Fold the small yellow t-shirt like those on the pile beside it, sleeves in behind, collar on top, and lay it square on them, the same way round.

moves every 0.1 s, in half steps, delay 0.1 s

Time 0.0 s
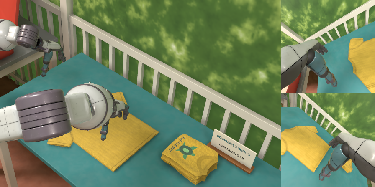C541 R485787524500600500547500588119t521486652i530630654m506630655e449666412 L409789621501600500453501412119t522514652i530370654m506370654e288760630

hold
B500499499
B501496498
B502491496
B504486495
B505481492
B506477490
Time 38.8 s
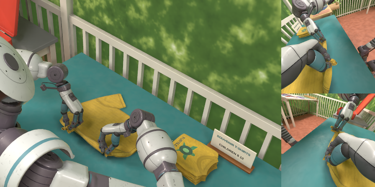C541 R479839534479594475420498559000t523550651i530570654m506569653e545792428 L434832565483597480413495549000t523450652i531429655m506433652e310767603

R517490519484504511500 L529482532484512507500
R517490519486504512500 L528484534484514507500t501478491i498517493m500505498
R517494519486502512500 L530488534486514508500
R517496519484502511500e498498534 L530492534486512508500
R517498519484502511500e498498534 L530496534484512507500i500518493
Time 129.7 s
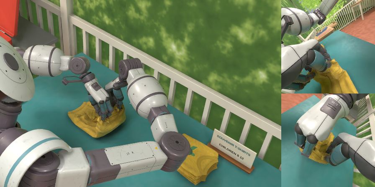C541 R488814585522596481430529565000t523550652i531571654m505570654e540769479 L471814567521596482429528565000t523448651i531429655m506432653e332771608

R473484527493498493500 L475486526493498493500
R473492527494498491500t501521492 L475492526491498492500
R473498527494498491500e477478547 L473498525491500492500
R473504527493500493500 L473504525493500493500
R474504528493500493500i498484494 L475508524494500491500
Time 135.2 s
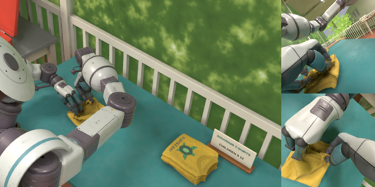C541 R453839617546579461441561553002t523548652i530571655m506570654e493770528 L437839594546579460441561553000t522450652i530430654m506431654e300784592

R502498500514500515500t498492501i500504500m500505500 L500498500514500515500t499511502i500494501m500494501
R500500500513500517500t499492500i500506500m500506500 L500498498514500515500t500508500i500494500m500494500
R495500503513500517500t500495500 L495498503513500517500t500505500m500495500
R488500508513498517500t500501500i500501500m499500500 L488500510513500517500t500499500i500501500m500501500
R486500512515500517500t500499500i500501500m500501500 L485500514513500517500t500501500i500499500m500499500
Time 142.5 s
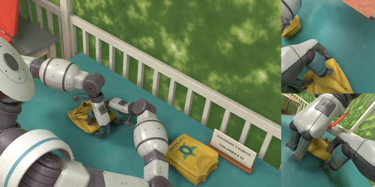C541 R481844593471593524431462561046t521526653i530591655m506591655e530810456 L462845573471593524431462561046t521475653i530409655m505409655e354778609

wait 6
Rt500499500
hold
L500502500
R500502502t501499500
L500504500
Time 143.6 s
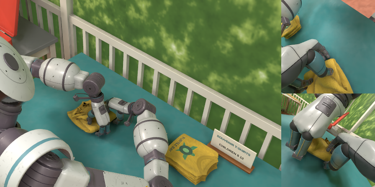C541 R481844593471593524431463561046t521525653i530591655m506591655e530810456 L462844573471593524431463561046t521475653i530409655m505409655e354778609

R498504502 L500504502
R498504500 L498504502
R498502500t500499500
hold
hold
hold
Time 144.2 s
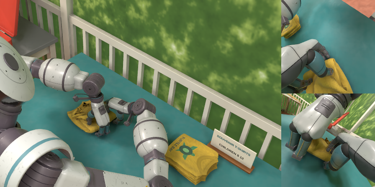C541 R481844593472593524430463561047t521524653i530591655m506591655e530810456 L462845573472593524431463561046t521475653i530409655m505409655e354779609

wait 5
Rm500499500 Lt500499500m500501500
L500502502
R497504504t500504500i500497500m500498500 L497504504t501495500i500503500m500502500
R495504503t501511499i500493499m500497499 L495506505t500498500i500501500
R495504505t501520496i500487497m500494498
R495502505t501518496i500488497m500493498 L495504503t500494499i500504499m500503499
Rt501515496i500489498m500492499 L495504503t501484496i500510498m500506498
R497502504t501512497i500491499m500493499 L495504505t502475494i500515497m501509498
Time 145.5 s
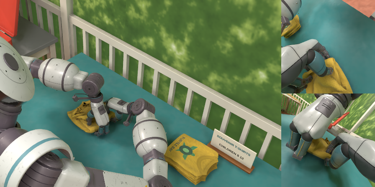C541 R480845594471593524430463561016t522544650i530578652m506583653e529810457 L461846574472593524430463561036t522469653i530413654m506412654e353779609

R495504505m500494499 L495500503t502479494i500513497m501508498
R493506505t501508498i499493498m500494499 L495502503t501487496i500509498m500507499
R495506505t500506499 L495504503t501492498i500507499m500506500
R497506504t500507498i500493498m500496499 L495506505t501492498i499508499m500505500
R497506504m500496500 L495506505t501490497i499509498m500505499
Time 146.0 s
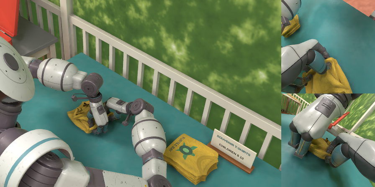C541 R479846595471593524430462561006t523549649i529574652m506576652e528811458 L460846575472593524430463561006t523450649i530425652m506423652e352779609

R495504503t501510497i500490498m500495500 L495506505t501488496i500511497m500505499
R495502505m500495499 L495504505m500505499
Rt501513496i499488496m500494498 Lt501487496i500511497
R497504504t501514495i500487496m501494498 L495502503t501486495i499512496m500505499
R497504504t501515495m501494498 L495504503t501485495
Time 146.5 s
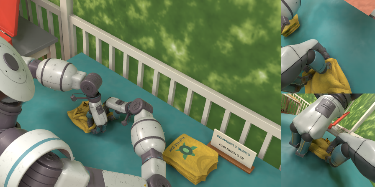C541 R478846596471593524431462561004t523549650i529573653m505574653e528811459 L459847576472593524430463561004t523451650i530426653m506426653e350779609

R495504505 L495504505i500513496m500505499
Ri499486495m500494498 Lt501484495i500513496
Rt501516494m500493498 Lm500505498
R500502502 Lt501483494i499514495m500506498
Ri499485495
Lm501506498
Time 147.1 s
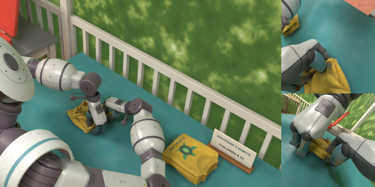C541 R477846596471593524431462561003t523549650i529573654m506572653e528811460 L458847577472593524430463561003t523451651i529426654m506428653e349779609

Rt501517494 L500502502t502482493i500515495
Rm500493498
Ri500485494m500493497
Rt501518493i500484494 Lm500506497
Rm501493497
hold
Lm500506498
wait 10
R498498502498500500500 L498496502498500500500
R495490503496500497500 L498488502498500498500
R495482505497500495500 L497480504496500497500
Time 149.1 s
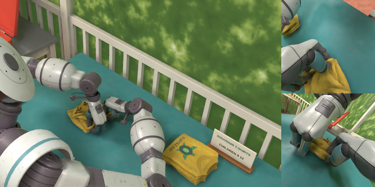C541 R477846596472593524431463562003t523549651i529573654m506572654e528811460 L458846577472593524430463562003t523451651i530427654m506428653e349779609

R495480503497500495500 L497478504497500495500
R495478503497500495500 L497476504497500495500m501506497
R498474502497500495500 L496474501497500495500
R497472504497500495500 L498472502495500495500
R498472502495500495500 L497472504495500495500
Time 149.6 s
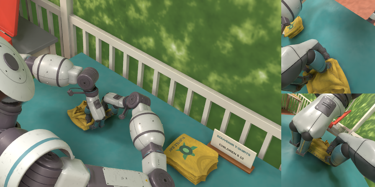C541 R476840597476595521429468563003t523549651i529573654m506572654e529807462 L457840577475595521429467563003t523451651i530427654m506428653e346777609

R497470504495500495500m500493497 L498470502495500495500
R497468504495498495500 L498468502495500495500
R498466502495498495500 L500466502495500495500
R498464502495500495500e513468517 L499464504495500495500
R500462502495500493500 L500462502495500495500
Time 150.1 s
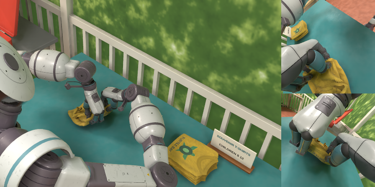C541 R476832597480597517427474564003t523549651i529573654m506571654e532801466 L457832578480596517428474564003t523451651i530427654m506428653e342774609

R500460502495500493500 L500460502493500495500e485482503
R500458502495500495500 L500458502493498495500
R502458500493500495500 L500456502495498495500
R504454501495500495500 L503456496495500495500
R506450499495500493500 L507450497495500493500
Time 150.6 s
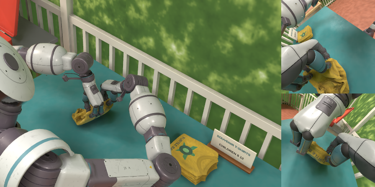C541 R476822598485598512426481565003t523549651i529573654m506571654e534793470 L457822578485598512426480564003t523451651i530427654m506428653e339771610

R509448496495500493500 L511448496495500493500
R511446494495500495500 L513446494495500495500
R516446493495500495500 L516446493495500495500
R520446493495498495500e515456509 L520448493495500495500e513480506
R521446494495498493500 L522450492495500495500
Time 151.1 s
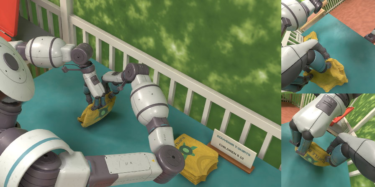C541 R479808596490599508425487565003t523549651i529572654m506571654e537785473 L461808576490599508425487565003t523451651i530427654m506428653e340768611

R522450492495500493500 L522450490495498495500
R522456490493500495500 L523456488495498493500
R522458490493500495500 L525460488495500493500
R527464489t501519493 L527466489495500495500
R529468487498500498500 L531468487
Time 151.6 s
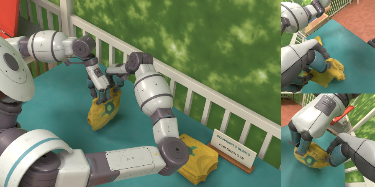C541 R485797594495600503424494565003t523549651i529572654m506571654e540775475 L467797574495600504425494565003t523451651i530427654m506428653e344764612

R535474484498500498500i500484494 L536472482498500498500
R540474481m501493497 L542474479
R546474480498500498500 L547476478498500498500e550488503
R551476477e514478478 L549476477t501482493
R553476475496498497500e515478476 L553478475
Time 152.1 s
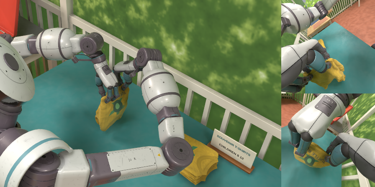C541 R495790589497600503424496565003t523549651i530572654m506571654e543771471 L477790569497600502424496565003t523451651i530427654m506428653e355763613

R556478474e515480474 L558478472498500498500
R558482474e513486474 L558482470
R562482473 L560482473
R560484473498500498500 L560482473500498498500
R560488473 L560488471
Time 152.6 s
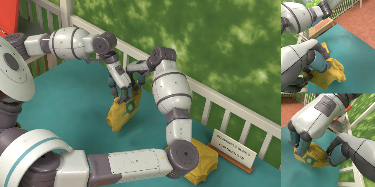C541 R509785582498600501424498565003t523548651i530572654m506571654e547767464 L492785562497600501424497565002t523451651i530427654m506428653e371760612

R558488474 L558488472498500498500
R556490474498500500500 L558490472
R556492474 L556492474499500496500
R553492475498500498500e508486477 L554494473e551492487
R549494477e508486477 L549494477
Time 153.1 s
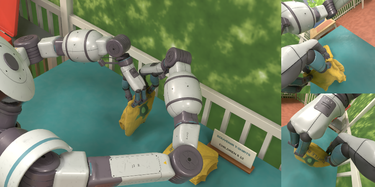C541 R524782576499600500424499565003t523548651i530572654m506571654e549765458 L507782555499600500424499565002t523450651i530427654m506428653e387759609

R542494479498500498500e507488483 L544494480
R527498487 L527498487
hold
Rt501520492 L500498502
hold
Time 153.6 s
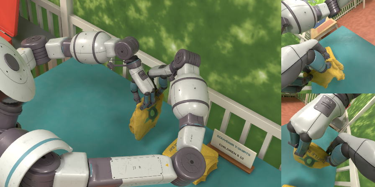C541 R532781572500600500424500565003t523548651i530572654m506571654e550763454 L515781552499600500424499565002t523450651i530427654m506428653e395758607

hold
L500500498
hold
L500500498
hold
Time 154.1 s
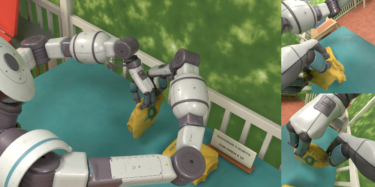C541 R532781572500600500424500565003t523548651i530572654m506571654e550763454 L515781551500600500424499565002t523450651i530427654m506428653e395758607

hold
hold
hold
hold
hold
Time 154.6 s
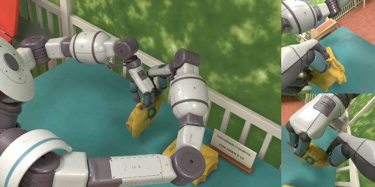C541 R532781572500600500424500565003t523548651i530572654m506571654e550763454 L514781551500600500424500565002t523450651i530427654m506428653e395758607

hold
hold
hold
hold
hold
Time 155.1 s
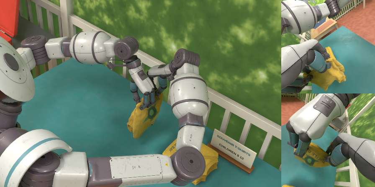C541 R531781572500600500424500565003t523548651i530572654m506571654e550763454 L514781551500600500424500565002t523450651i530427654m506428653e395758607

hold
hold
hold
hold
hold
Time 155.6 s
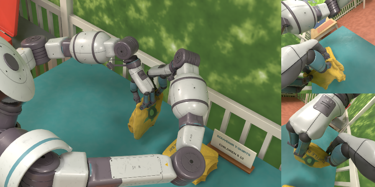C541 R531781572500600500424500565003t523548651i530572654m506571654e550763454 L514781551500600500424500565002t523450651i530427654m506428653e395758607

hold
hold
hold
hold
hold
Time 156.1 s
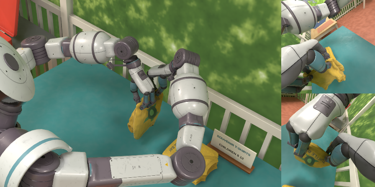C541 R532781572500600500424500565003t523548651i530572654m506571654e550763454 L514781551500600500424500565002t523450651i530427654m506428653e395758607

R511498494 L511500494498500500500
R525498488498500498500 L523498488498500498500
R534498482 L532498482496500497500
R536498480496500497500 L534498480497500495500
R537498478496500497500 L534498480
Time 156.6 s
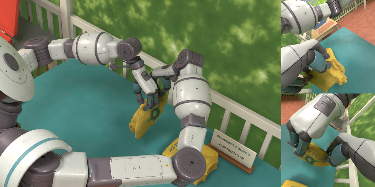C541 R538781569501600499424502565003t523548651i530572654m506571654e551762452 L520781548501600498424502565002t523450651i530427654m506428653e400759605

R536498480497500495500 L536498482499500496500
R539498479497500495500 L538498481497500495500e529498487
R543498477497500495500 L539498477495500495500
R543498476495500495500 L541496475497500495500
R544498474495500495500e505484487 L543500476497498495500
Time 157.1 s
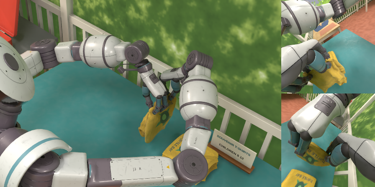C541 R547780564504600496424506565003t523548651i530572654m506571654e552761450 L529780544504600496424506565002t523450651i530427654m506428653e406759602

R546498474497500495500e505482485 L546500474497498495500
R548498472497500495500 L546500474495500495500
R550500473495500495500 L548498472495500493500
R550500473495500495500 L548500474495500493500i499516494
R550498473495500495500 L550498473497500493500
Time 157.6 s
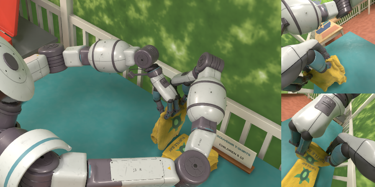C541 R559780557508599493424511564003t523548652i530572654m506571654e553758446 L541780537508599492424511564002t523450651i530427654m506428653e416760596

R550498471495500493500m500493497 L550498473497500493500
R553498469495500493500 L550498471497500493500
R553500469495500495500 L550500471495500493500e537500474
R553500469495500495500e504484489 L553500469495500493500
R553500469495500493500e504482489 L552500471495498495500
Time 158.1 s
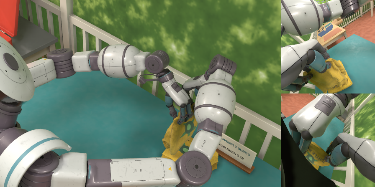C541 R572780550512599489425517564003t523548652i530572654m506571654e553755444 L554780530513599489425517564002t523450651i530427654m506428653e426761589

R555498468495500493500 L553500469495500493500
R555500468495500493500 L553500467495500493500
R556502464495500493500 L556502464495500493500
R556502460495500493500 L558500460495500493500e540500461
R559502456493500493500 L557502456495500493500e537482466
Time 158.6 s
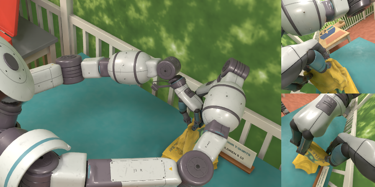C541 R587780541518597485426523563003t523548652i530572654m506571654e554752441 L568780521517597484426524563002t523450651i530427654m506428653e436762581

R557502454493500493500m500493497 L557504454495498493500e534462472
R555502453493500493500 L557502454496498491500e534454472
R555504455495500493500 L555504455494500491500e534456470
R553506457495500493500 L551506455493500493500e533458467
R551506457493500493500i499484494 L550506461495500493500e531462465
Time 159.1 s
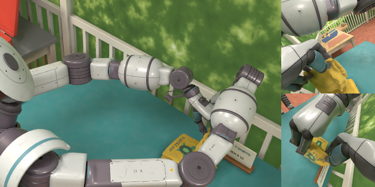C541 R603781528523595480428531562003t523548652i530572654m506570653e555749437 L584781508523595479427531561002t522450651i530427654m506428653e448752570

R544506461493500493500 L544506461495500493500e527474466
R537506466495500493500 L539506467495498493500e524482470
R529506473495500493500 L532508471495498493500e519490475
R524506478495500495500 L525506476495500493500e514500478
R519510483495500495500 L519510483495500493500e511510484
